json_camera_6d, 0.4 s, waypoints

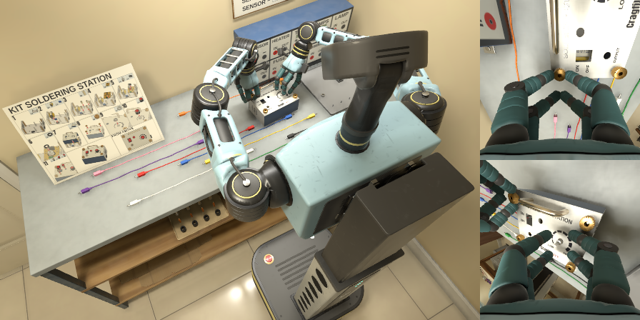R 168 -273 1203, -32 76 56, 66 -24 71, 23, tips 19 -19 131, 19 20 131, -19 20 131, -19 -19 131. L 33 -241 1197, 8 52 85, 49 72 -49, 12, tips 18 14 131, 19 -15 130, -19 -5 130, -19 7 130. Base. Camera 963, -5 -54 -84
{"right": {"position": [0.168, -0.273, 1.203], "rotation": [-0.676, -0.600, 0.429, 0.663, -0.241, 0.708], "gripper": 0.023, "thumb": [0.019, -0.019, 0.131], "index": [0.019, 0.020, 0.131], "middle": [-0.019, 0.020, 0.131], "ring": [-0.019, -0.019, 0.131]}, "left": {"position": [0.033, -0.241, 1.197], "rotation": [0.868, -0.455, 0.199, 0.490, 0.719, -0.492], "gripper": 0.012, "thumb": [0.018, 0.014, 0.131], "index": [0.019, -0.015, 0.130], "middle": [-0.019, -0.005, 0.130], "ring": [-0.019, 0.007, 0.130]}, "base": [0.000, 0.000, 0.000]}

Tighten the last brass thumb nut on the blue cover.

{"right": {"position": [0.169, -0.265, 1.214], "rotation": [-0.678, -0.595, 0.432, 0.661, -0.237, 0.712], "gripper": 0.043, "thumb": [0.019, -0.019, 0.131], "index": [0.019, 0.040, 0.134], "middle": [-0.019, 0.047, 0.134], "ring": [-0.019, -0.019, 0.131]}, "left": {"position": [0.032, -0.244, 1.199], "rotation": [0.901, -0.402, 0.164, 0.427, 0.753, -0.501], "gripper": 0.025, "thumb": [0.018, 0.020, 0.131], "index": [0.019, -0.022, 0.130], "middle": [-0.019, -0.014, 0.131], "ring": [-0.019, 0.015, 0.130]}, "base": [0.000, 0.000, 0.000]}
